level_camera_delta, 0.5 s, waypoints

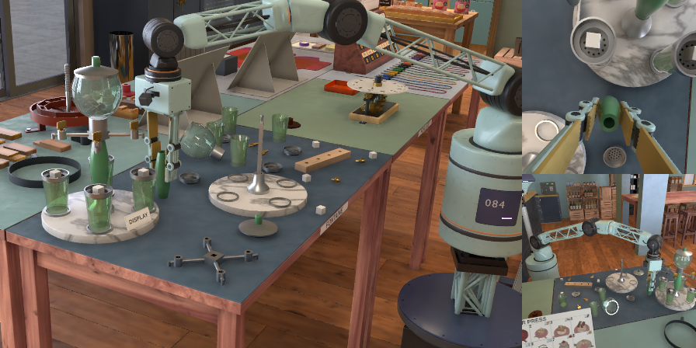R -220 651 1702, 0 100 0, -81 0 59, 41. Camera 738, 2 36 93, 100 -5 0

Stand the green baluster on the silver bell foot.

R603349530500500500494
